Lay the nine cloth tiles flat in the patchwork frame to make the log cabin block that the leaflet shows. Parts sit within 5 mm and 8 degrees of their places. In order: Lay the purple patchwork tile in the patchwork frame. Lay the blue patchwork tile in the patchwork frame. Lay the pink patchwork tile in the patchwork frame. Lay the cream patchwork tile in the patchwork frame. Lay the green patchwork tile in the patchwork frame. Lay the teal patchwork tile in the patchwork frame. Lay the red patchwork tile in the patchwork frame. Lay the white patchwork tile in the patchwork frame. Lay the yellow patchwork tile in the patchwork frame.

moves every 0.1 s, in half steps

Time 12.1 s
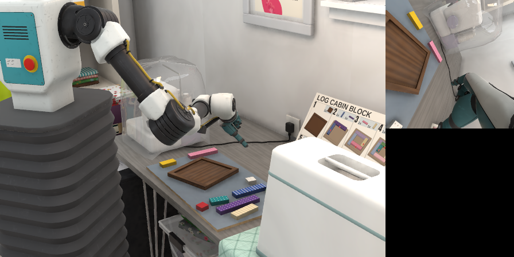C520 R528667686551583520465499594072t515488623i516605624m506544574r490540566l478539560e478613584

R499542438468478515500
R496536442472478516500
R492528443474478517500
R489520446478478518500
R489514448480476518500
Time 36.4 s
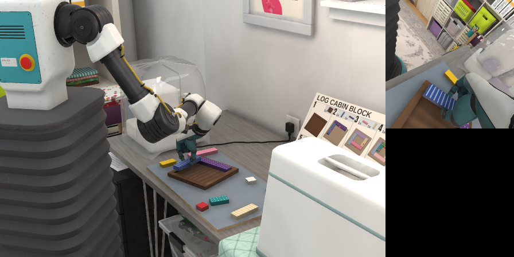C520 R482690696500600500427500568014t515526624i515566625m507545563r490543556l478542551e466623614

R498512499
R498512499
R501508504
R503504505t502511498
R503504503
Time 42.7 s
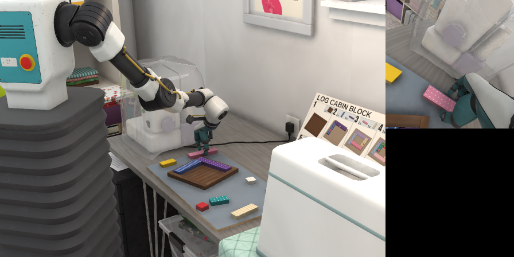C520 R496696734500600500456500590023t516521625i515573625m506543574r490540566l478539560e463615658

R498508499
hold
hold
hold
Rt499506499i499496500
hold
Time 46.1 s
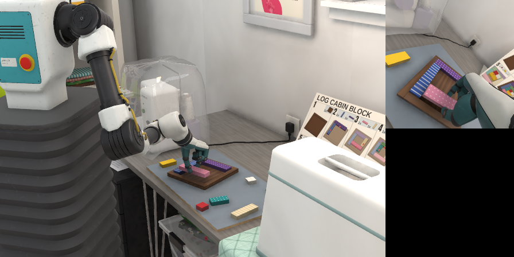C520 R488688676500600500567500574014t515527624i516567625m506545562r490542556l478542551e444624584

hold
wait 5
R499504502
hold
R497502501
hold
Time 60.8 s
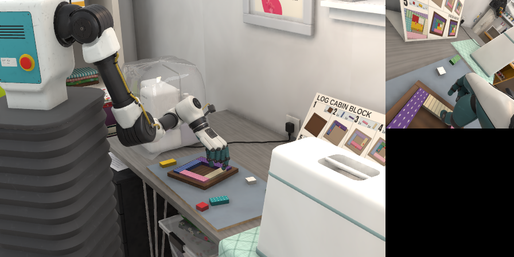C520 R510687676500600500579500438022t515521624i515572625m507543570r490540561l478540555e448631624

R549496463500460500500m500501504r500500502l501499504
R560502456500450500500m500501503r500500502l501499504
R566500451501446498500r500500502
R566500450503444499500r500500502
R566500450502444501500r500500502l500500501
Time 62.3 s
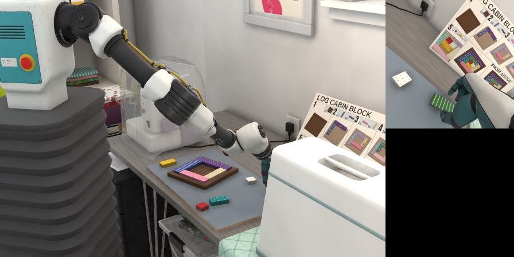C520 R555691643500600500582500557023t515521624i515573625m507544574r490540566l478539560e482600586

R508506496
hold
hold
hold
R502512492
R507520485500502500500
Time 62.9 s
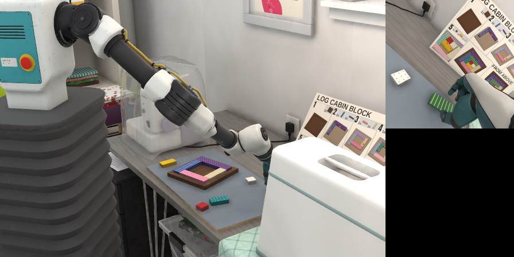C520 R556692643500600500581500558023t515521624i515573625m507544574r490540566l478539560e482600587

R506524487
R503520497
R499518502
R497516503
R497512501
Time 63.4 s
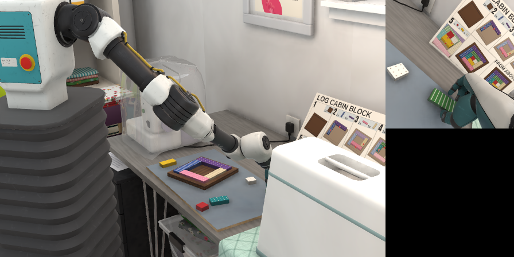C520 R557697641500600500582500558023t515521624i515573625m507544574r490540566l478539560e481605590

hold
hold
R498500499
hold
Rt500505500i500496500
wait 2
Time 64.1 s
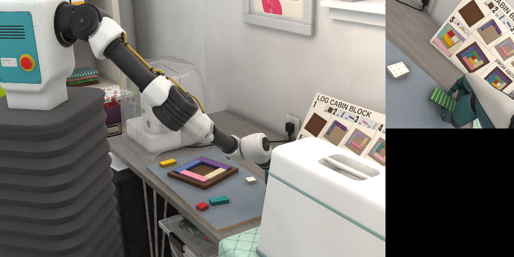C520 R557697641500600500582500558018t515524624i515571625m507544574r490540566l478539560e480605591

Rt500504500i500496500
Rt500504500
Rt500504500i500496500
Rt500502499i500498499
Rt501507498i501494498m500500498r500500498l501501498
Rt501511497i502490497m500500497r500500497
Rl501500497
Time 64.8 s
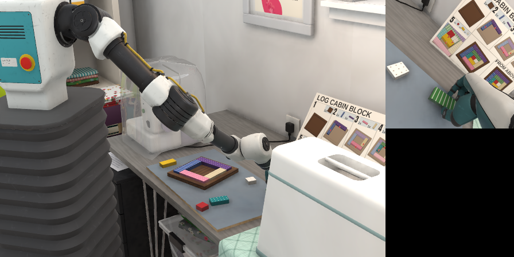C520 R557697641500600500582500558013t515527624i516568625m507544572r490540564l479540558e480605591

R499494502i501490498m500500497r500500497l501500497
R499484502m500500497r500500497
R494468506m500500497l500500498
R485452514500498500500m500500497r500500497l500500498
R468452530500496500500
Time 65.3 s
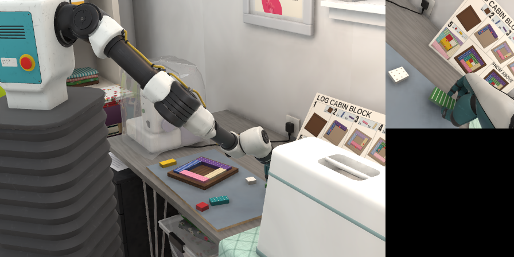C520 R556691642500600500581500558013t515528624i515567625m507544568r490540560l479539555e483600586

R447462548500494500500m500500497r500501497l500501498
R429480566500494500500
R416492580500492500500m500500497l500501498
R408500586499490502500
R404500591499490502500m500501498r499501499l500501499
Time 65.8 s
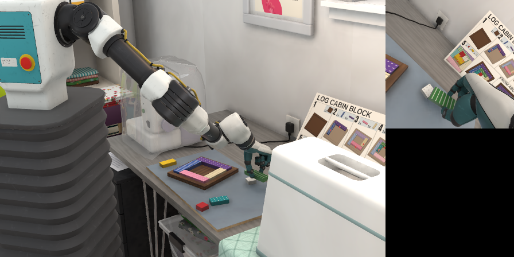C520 R539686658500600500578500563013t515528624i515567625m507544564r490541557l479541552e480601583

R404500591500490500500
R407500590502490501500
R407502590502490501500r500501499l500501499
R407502590499490502500
R410504585500490500500
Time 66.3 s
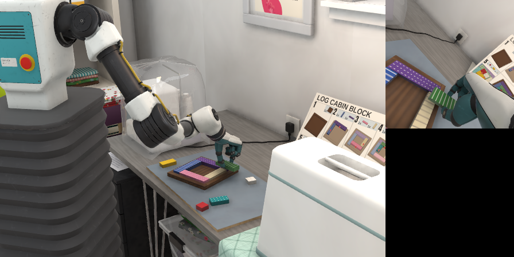C520 R515686681500600500572500569014t515528624i515567625m507545563r490542556l478542551e464619593

R420510575500492500500
R435516559500494500500
R455516542
R476512524500496500500
hold
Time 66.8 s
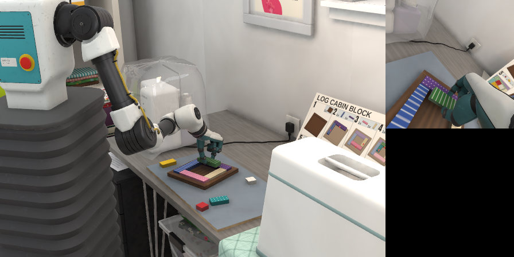C520 R501689694500600500569500573014t515528624i515567625m507545563r490542556l478542551e450629605

R497504503
hold
hold
R499504497506502506500
R497506497511502512500
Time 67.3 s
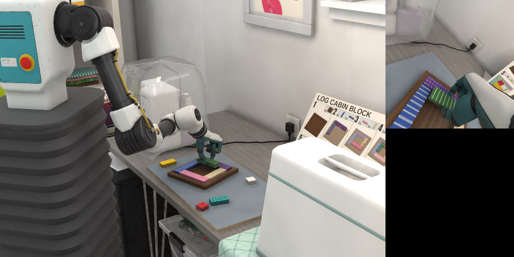C520 R501689694497600503569500573014t515528624i515567625m507545563r490542556l478542551e450629604

R497510495510500509500
R498512499
R501510498
hold
R501504498497500497500
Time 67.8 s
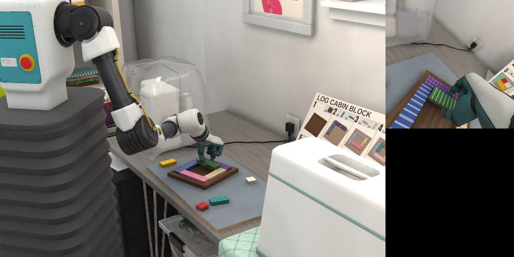C520 R501691694495600506569500573014t515528624i515567625m507545563r490542556l478542551e452628603

R497504501494502494500
R495504503492502493500
R494504505492500493500
R499504504
R503504505
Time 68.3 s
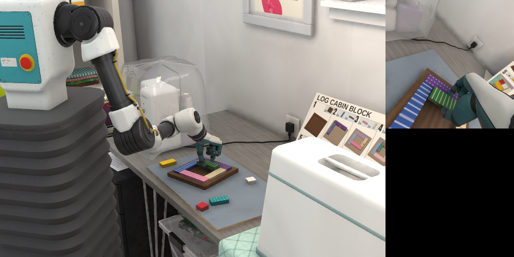C520 R501692694499600500569500573014t515528624i515567625m507545563r490542556l478542551e449629605

R501502503501500498500
hold
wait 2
Rt501508498i501493498r500501500
Rt500503500i500498500r500501500
Rt500499500i500501500r500499500
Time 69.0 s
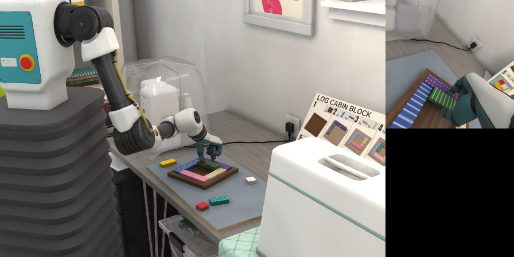C520 R501692694500600500569500573015t515527624i515568625m507545563r490543556l478542551e449630606

Rt500497500i500503500r500499500
Rt500496500i500503500
Ri500503500
Rt500496500i500501500m500499503r500499502l500498502
Ri500501500m500499506r500499503l500499503
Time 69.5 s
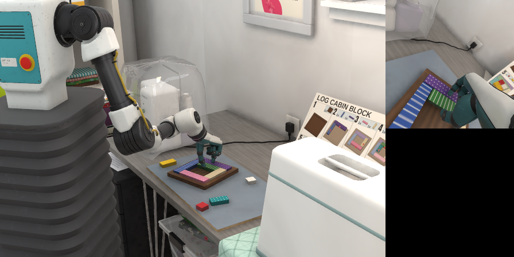C520 R501692694500600500569500573021t515522624i515572625m507544564r490541557l478541552e449630606

Rr500499508l501498506
Ri500501500m499500506l500500504
R500500500m499500506l500499502
R499490496500506500500r500500502l500500502
R500480487498514499500r500500502
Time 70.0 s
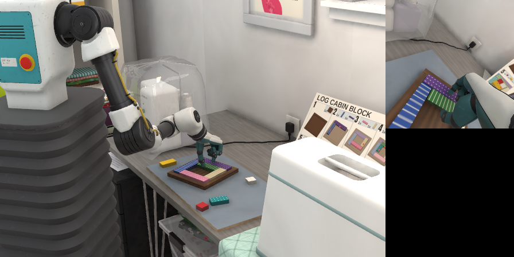C520 R501690694500600500571500571022t515521624i515573625m506544573r490540564l478540557e449629605

R501476475498528499500
R503478463500538500500l501500501
R504488453500550500500
R507496445500556500500m500500501l500500501
R505502443498560499500l500499501
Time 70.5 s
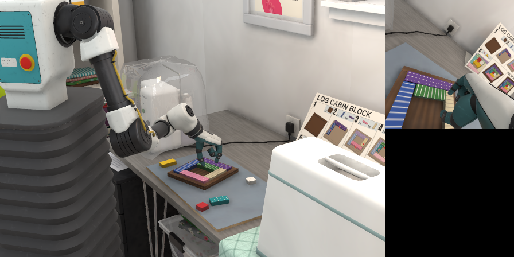C520 R503686682500600500592500539022t515521624i515573625m506544574r490541566l478540558e447629600

R505502443498562499500
R506502441500562500500
R507502439500562500500
R506502441498560499500
R505502443498562499500
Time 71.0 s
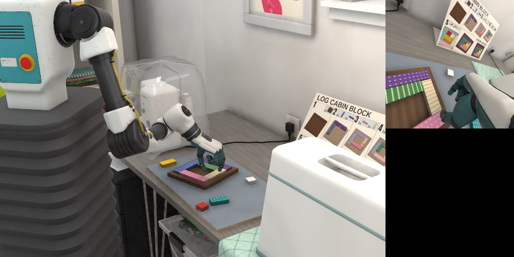C520 R504686668500600501599500486022t515521624i515573625m506543574r490541566l478539559e446629598

R506502441498562499500
R507502444497562501500
R506502441497562501500
R505502443499562502500
R506502441500560500500
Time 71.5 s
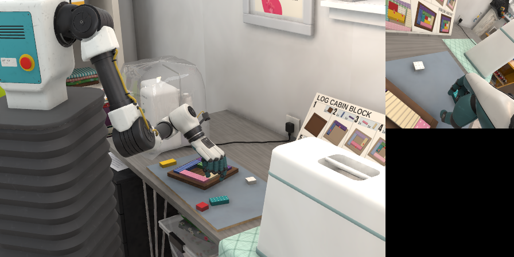C520 R506686653500600501578501437022t515521624i515573625m506543574r490541566l478539559e450627597

R508502442498560499500
R508504442497562501500
R507508444499560502500
R506516449500554500500
R503520457498546499500
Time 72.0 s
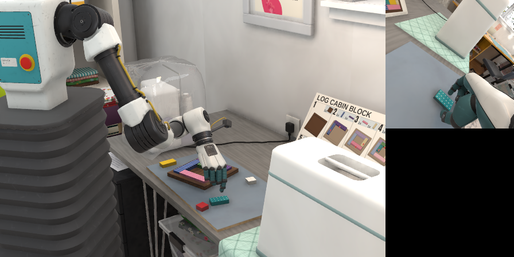C520 R508689639500600501538500408022t515521624i515573625m506543574r490541566l478539559e459622594

R501520469497534501500
R502514480499524502500
R501510490
R499504497500504500500
hold
hold
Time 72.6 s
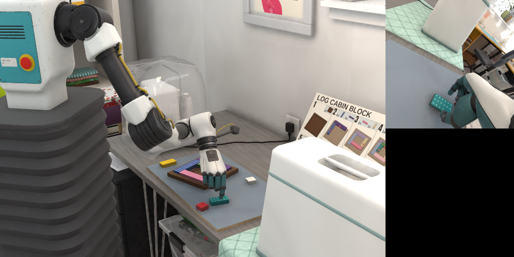C520 R508691635500600500524500403022t515521624i515573625m506543574r490541566l478539559e462621594

hold
hold
hold
R499502502
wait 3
R499510502
R499520502
R497524501
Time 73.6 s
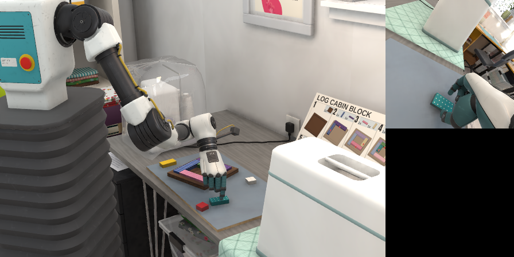C520 R509693635500600500524500403022t515521624i515573625m506543574r490541566l478539559e461621595

R498522499
R498520499
R499516502
R499510502
hold
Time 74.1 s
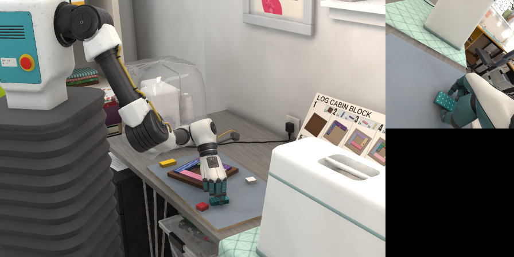C520 R509697635500600500524500403022t515521624i515573625m506543574r490541566l478539559e459623597

hold
hold
R497502501t500505500i500496500
hold
hold
Rt500504500i500496500
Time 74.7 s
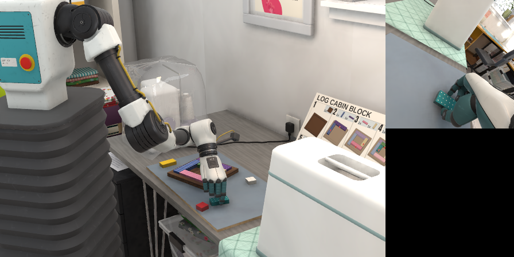C520 R509697635500600500524500403015t515526624i515569625m506543574r490541566l478539559e459623597

Ri500496500
Rt500504500
Rt500502499i500498499
Rt501506498i501494498m500500498r500500498l501500499
Rt501510497i501489497m500500497r500500497l501500497
Ri501490498
R500496500m500500497r500500497
R498484499m500500497r500500497l501500498
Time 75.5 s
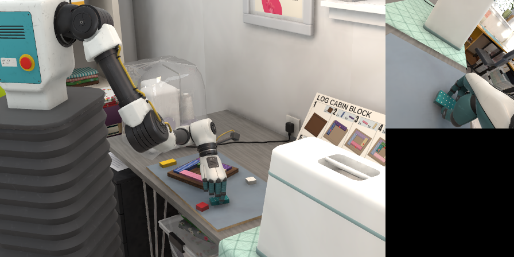C520 R509696635500600500524500403013t515528624i516568625m506544571r490540562l479539556e459623597

R496468507500498500500m500500497l501501498
R494454519500496500500m500500497r500500497l500501498
R487452540500490500500m500500497l500500498
R476464562500482500500m500500497r500501497l500500498
R467480584500476500500
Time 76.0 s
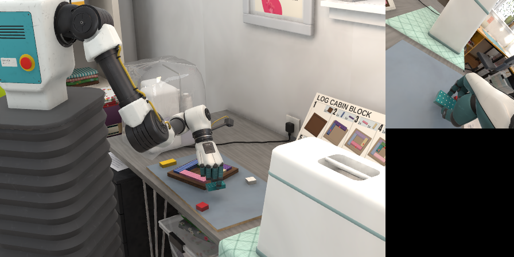C520 R505686644500600500533500406013t515528624i516568625m506544566r490541558l479540553e459623597

R461492603500472500500m500500497r500501498l500501498
R458498613500468500500
R458502615500466500500m500501498r499501498l500501499
R458502615501466498500
R458502613501468498500
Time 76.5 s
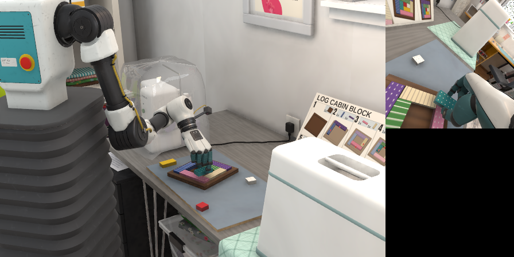C520 R496686671499600500557500418013t515528624i515568625m506545563r490542556l478541551e443633620

R459506609501470498500
R464512595501472498500
R470516574500478500500
R479516552500484500500
R488512530
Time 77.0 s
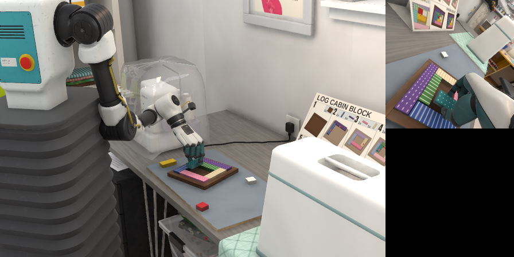C520 R489688691500600499572500431013t515528624i515568625m506545563r490542556l478541551e433633638

R494508513503496499500
R497502503
hold
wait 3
R499502497
hold
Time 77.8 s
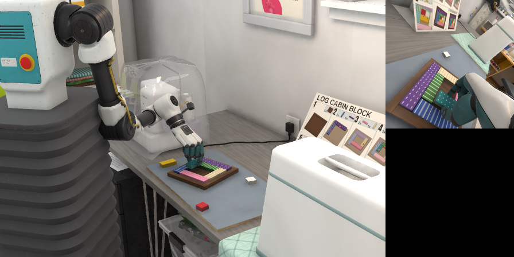C520 R488689691500600500573500431013t515528624i515568625m506545563r490542556l478541551e432632638

hold
hold
R496504499509500492500
R493506496517498485500
R491510495515498486500
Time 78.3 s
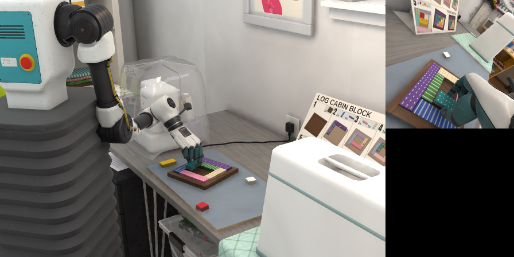C520 R488690691506600507573500432013t515528624i515568625m506545563r490542556l478541551e430633635

R496510499
R498510499
R496506499
R498504499494500505500
R499504502491500508500
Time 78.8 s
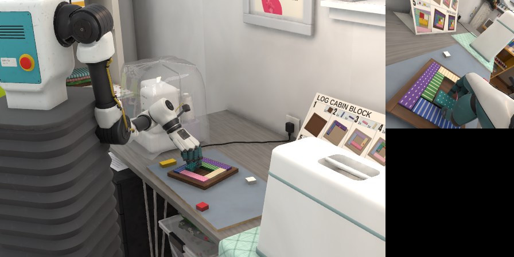C520 R488691691506600507573500432013t515528624i515568625m506545563r490542556l478541551e429634634

R503504505488500511500
R503506505488500511500
R501504504491500508500
R497504503
hold
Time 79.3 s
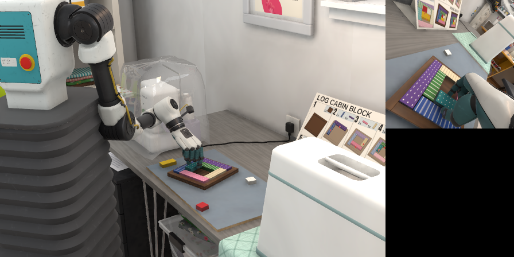C520 R488692691500600500573500432013t515528624i515568625m506545563r490542556l478541551e432632638

hold
hold
Rt500505499i501495499
Rt501500500i500499500
Rt500498500i500502500
Rt500496500i500504500
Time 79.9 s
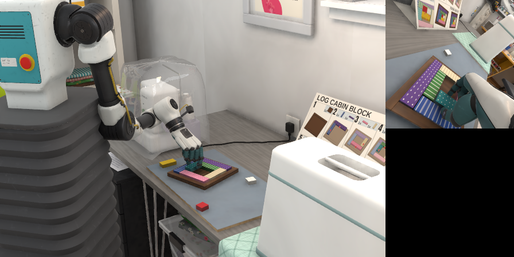C520 R488692691500600500573500432015t516526624i515569625m506545563r490542556l478541551e432632639

hold
Rt500497500i500502500m500500501r500500501
Rt500498500m500499505r500498503l501498502
Rt500498500m500500506r500499506l500498505
Rt500498500i500501500m500500506l500499504
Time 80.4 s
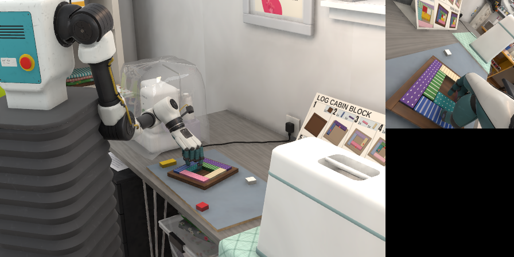C520 R488692691500600500573500432021t515522624i516572625m506544568r490540560l479539554e431632639

R498500499m500500506r500500503l500500503
R498494493m500499505r500500502
R500484479500502500500r500500502l500500502
R503476457m500500502r500500502
R507476431500504500500r500500502
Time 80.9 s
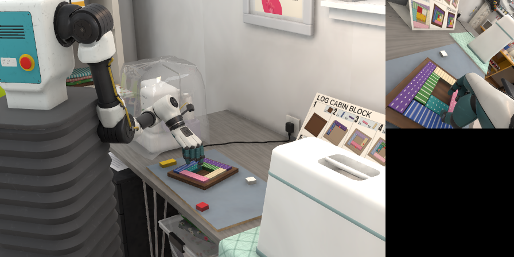C520 R488688686500600500573500431022t515521624i516573625m506543574r490541564l478539557e432633634

R509482404500504500500r500500502l501500502
R511492384500506500500r500500502
R511498373500506500500
R512502370498506499500
R514502368498506499500
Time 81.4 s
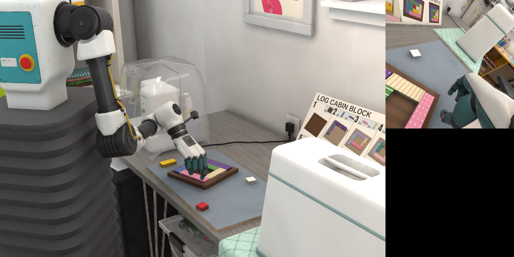C520 R491686656500600500569500428022t515521624i516573625m506543574r490541566l479539559e436632606

R514506370498506499500
R513512380500506500500
R509520392
R508520416500504500500
R504518440
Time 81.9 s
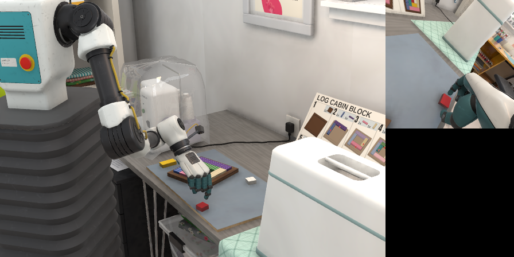C520 R494689630500600501567500425022t515521624i516573625m506543574r490541566l479539559e445620578

R504512468
R500506485
hold
hold
R499502502
R499504502
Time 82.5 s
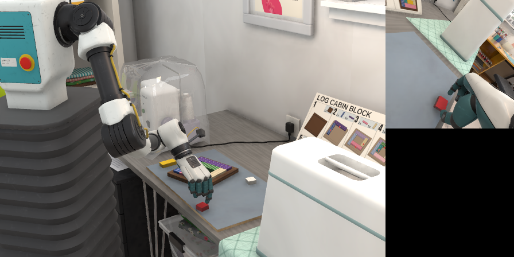C520 R494691626500600500566500425022t515521624i516573625m506543574r490541566l479539559e447617575

R501514503500502500500
R502524501500504500500
R502526501
R501522503
R499518502
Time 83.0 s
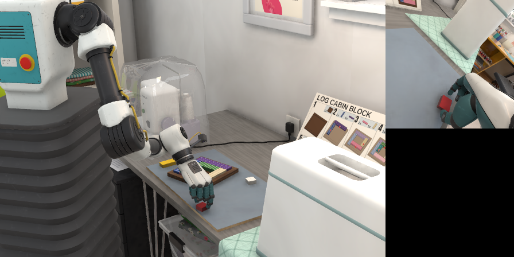C520 R495695626500600500565500424022t515521624i516573625m506543574r490541566l479539559e446619577

R497516501
R497512501
hold
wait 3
Rt500503500i499496500
hold
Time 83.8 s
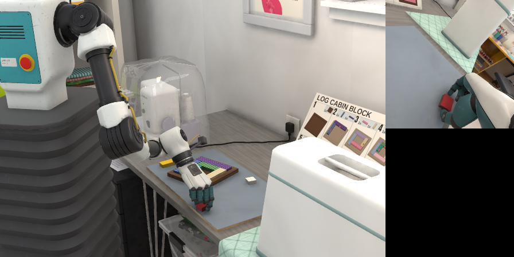C520 R495697626500600501565500424020t515522624i515572625m506543574r490541566l479539559e444620578

Rt500503500i500496500
Rt500503501i500495500
Ri500495500
Rt500503500i500495500
Rt500502500i500498500
Rt500506498i501495498m500500499r500500499l500500499
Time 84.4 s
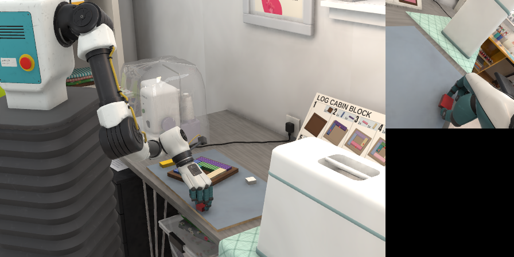C520 R495697626500600501565500424015t515525625i515567626m506543574r490541566l479539559e444620578

Rt500510497i501490497m500500497r500500497l500500497
Rt501512497i502489497l501500497
R499500502m500500497r500500497
R499490502m500500497r500500497l501501498
R499476504m500500497l500500498
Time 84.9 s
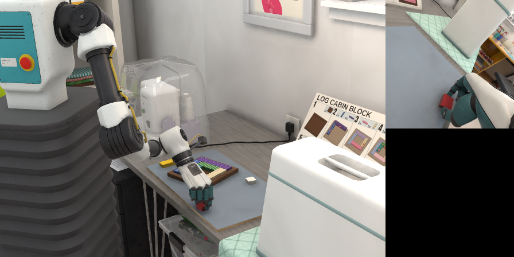C520 R495697626500600500565500424013t515527624i516566625m506544570r490540562l479539556e445620578

R500460515t501510498m500500497r500500497l500500498
R499452531498498499500m500500497r500500497l500500498
R499458556
R501472582500496500500m500500497r500501497l500501498
R500486605500494500500
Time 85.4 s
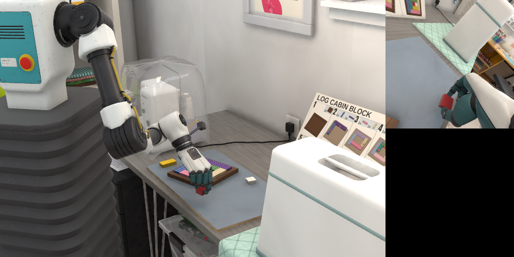C520 R495687636500600500566500425014t515526624i516566625m506544566r490541558l479540553e446622583

R502496620500494500500
R500500628498494499500m500501498r500501499l500501499
R501502630500494500500
R500502628500494500500
R501502624500494500500r499501499
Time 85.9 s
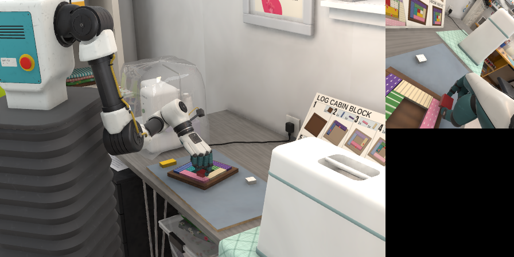C520 R496686667500600500570500428014t515526624i516566625m506545563r490542557l478541551e440633614

R500508613500494500500
R499514596501494498500
R499516571
R498514546
R500508521502498501500
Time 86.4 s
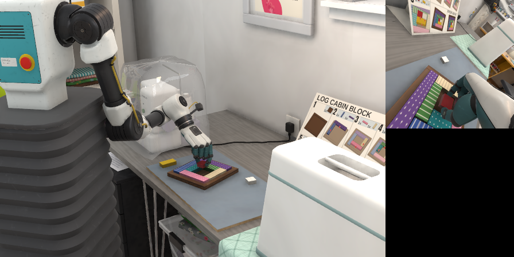C520 R496689688500600499572499431014t515526624i516566625m506545563r489543556l478541551e438632637

Rt502511497i500490497
hold
R498502499
hold
R498504499
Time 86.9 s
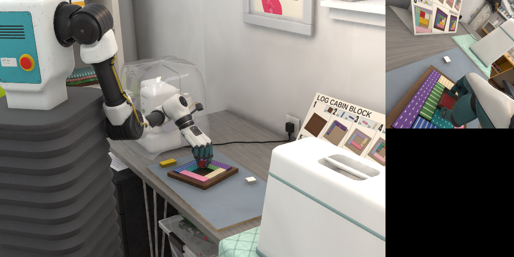C520 R496689689500600500573500432014t516527624i515566625m506545563r489543556l478541551e438632637

R495506496
R495508494500498500500
R497510497
R498510499
R497512501
